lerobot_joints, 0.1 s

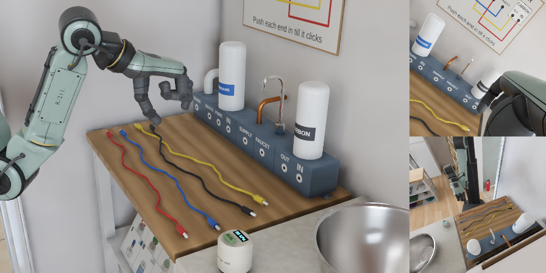R joints 9 16 138 27 -105 -15, 561 36 1104, 23 10 -97, 88 39 26, 32, tips 20 21 148, 20 90 144, 8 54 76, -14 52 67. Torso joints 672. Base. Camera 568 -889 1465, 6 91 -41, 100 -7 0
{"j1.pos": 9.4, "j2.pos": 15.6, "j3.pos": 138.3, "j4.pos": 26.7, "j5.pos": -105.4, "j6.pos": -14.6, "grip.pos": 28, "thumb_x.pos": 19.9, "thumb_y.pos": 21.0, "thumb_z.pos": 147.5, "index_x.pos": 20.3, "index_y.pos": 90.2, "index_z.pos": 144.3, "middle_x.pos": 7.8, "middle_y.pos": 53.7, "middle_z.pos": 75.9, "ring_x.pos": -13.6, "ring_y.pos": 52.1, "ring_z.pos": 66.9, "t1.pos": 672.0, "forward.pos": 0.0, "left.pos": 0.0, "turn_left.pos": 0.0}

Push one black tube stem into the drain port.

{"j1.pos": 9.4, "j2.pos": 16.3, "j3.pos": 138.6, "j4.pos": 26.8, "j5.pos": -106.3, "j6.pos": -14.2, "grip.pos": 27, "thumb_x.pos": 20.0, "thumb_y.pos": 20.8, "thumb_z.pos": 147.5, "index_x.pos": 20.3, "index_y.pos": 90.3, "index_z.pos": 144.3, "middle_x.pos": 7.8, "middle_y.pos": 53.4, "middle_z.pos": 76.2, "ring_x.pos": -13.5, "ring_y.pos": 51.4, "ring_z.pos": 67.3, "t1.pos": 647.2, "forward.pos": -0.1, "left.pos": 0.0, "turn_left.pos": 0.0}
